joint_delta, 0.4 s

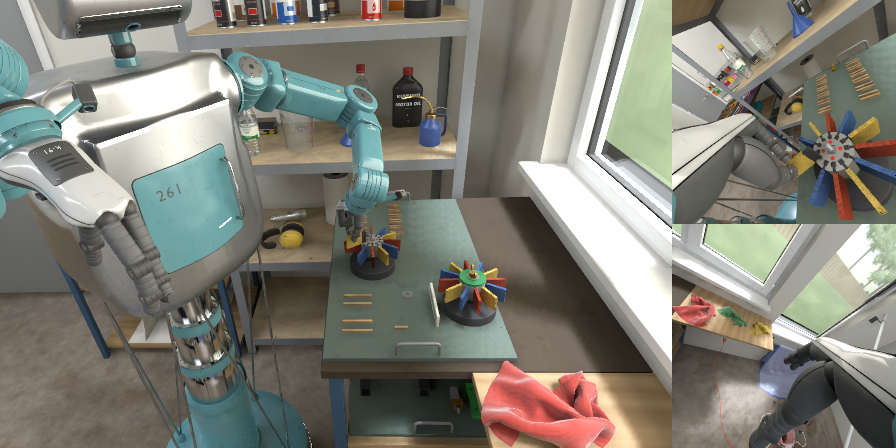R joints 76 55 -31 131 74 -115 57, 390 -267 1288, 0 0 -100, 100 0 0, 96, tips 15 -12 123, 21 106 124, 4 106 125. L joints 46 63 -76 117 -102 108 33, 232 350 935, -2 2 -100, 92 -40 -3, 0, tips 15 -37 124, 16 -53 125, 6 -45 62. Torso joints 427. Base. Camera 770 -412 1541, -52 68 -52, 81 58 -6

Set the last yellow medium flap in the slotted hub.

L500496500494498500498500t501491497i502509497m500500500 B500500500
